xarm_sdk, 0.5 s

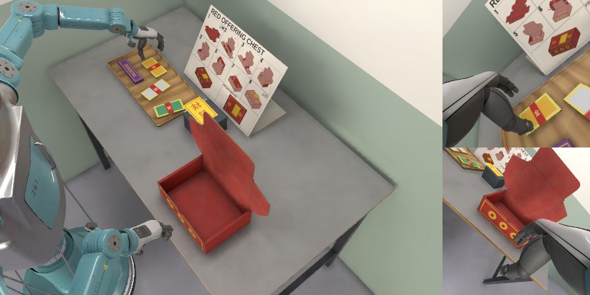R 405 -187 132, 0 0 -100, 88 47 0, 60, tips 15 9 124, 21 84 126, 4 84 125. L 477 626 92, 0 0 -100, -87 -48 0, 70, tips 15 -5 124, 21 -90 125, 4 -89 125. Base. Camera 524 -611 1173, 10 55 -83, 98 -19 -1
right.set_servo_cartesian([405.3, -187.4, 132.2, -179.8, 0.0, 117.9])
right.set_gripper_position(529)
right.move_thumb(15.2, 9.5, 124.4)
right.move_index(21.2, 84.3, 125.5)
right.move_middle(4.3, 84.3, 125.2)
left.set_servo_cartesian([476.7, 626.0, 92.2, 179.9, -0.1, -61.0])
left.set_gripper_position(619)
left.move_thumb(15.2, -4.6, 124.1)
left.move_index(21.5, -89.7, 125.3)
left.move_middle(3.6, -89.5, 125.0)
base.move(0.0, 0.0, 0.0)

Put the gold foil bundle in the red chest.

right.set_servo_cartesian([405.3, -187.3, 132.1, -179.8, 0.0, 117.9])
right.set_gripper_position(533)
right.move_thumb(15.5, 9.3, 124.3)
right.move_index(21.2, 84.5, 125.6)
right.move_middle(4.3, 84.2, 125.2)
left.set_servo_cartesian([477.0, 623.6, 32.7, 179.9, -0.1, -61.1])
left.move_thumb(15.3, -5.1, 124.0)
left.move_index(21.4, -89.4, 125.3)
left.move_middle(3.7, -89.0, 125.0)
base.move(0.1, -0.2, 0.0)
